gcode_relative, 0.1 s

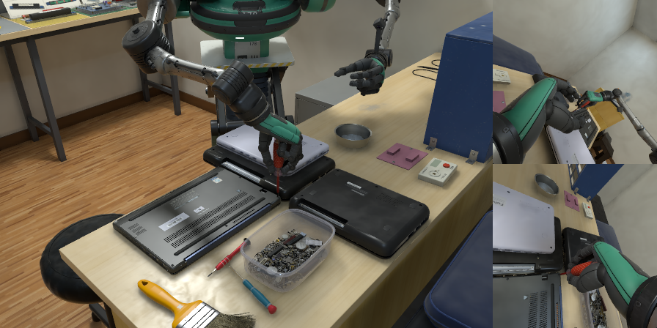R 582 5 96, 5 -5 -100, -14 99 -5, 9, tips 15 33 124, 24 58 125, 6 57 125, -10 43 56, -22 42 51. L 363 212 207, 37 -93 -2, -93 -36 -3, 42, tips 15 -18 124, 23 -75 126, 6 -75 125, -10 -40 66, -21 -39 60. Base. Camera 1373 -137 584, -85 8 -51, 11 99 -2

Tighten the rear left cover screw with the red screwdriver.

T1 G91 G1 X0.4 Y0.5 Z-0.7 A0.0 B0.0 C-6.0 S0.6
T2 G91 G1 X0.0 Y0.0 Z0.0 A0.0 B0.0 C0.0 S42.0
